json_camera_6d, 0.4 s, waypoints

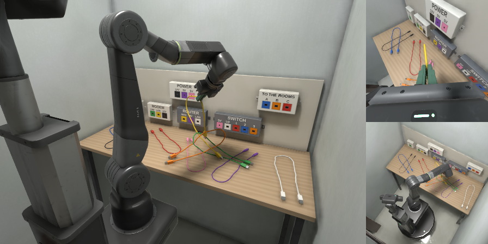R 76 -109 938, -34 42 84, 86 -22 46, 4. Base. Camera 555, -2 -92 -39
{"arm": {"position": [0.076, -0.109, 0.938], "rotation": [-0.374, -0.883, 0.285, 0.861, -0.217, 0.459], "gripper": 0.004}, "base": [0.000, 0.000, 0.000]}

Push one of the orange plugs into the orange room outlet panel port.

{"arm": {"position": [0.094, -0.179, 0.883], "rotation": [-0.349, -0.890, 0.293, 0.879, -0.202, 0.433], "gripper": 0.000}, "base": [0.000, 0.000, 0.000]}
